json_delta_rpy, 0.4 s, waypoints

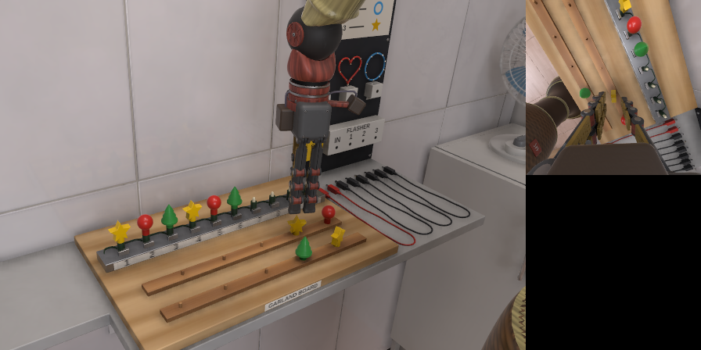R 545 162 103, -1 1 -100, 98 -18 -1, 30. Camera -124 525 518, 82 -36 -45, -38 -92 5

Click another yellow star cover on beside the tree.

{"arm": {"position": {"x": -0.5, "y": -1.4, "z": -49.3}, "rotation": {"roll": -0.1, "pitch": -0.1, "yaw": -0.4}}}
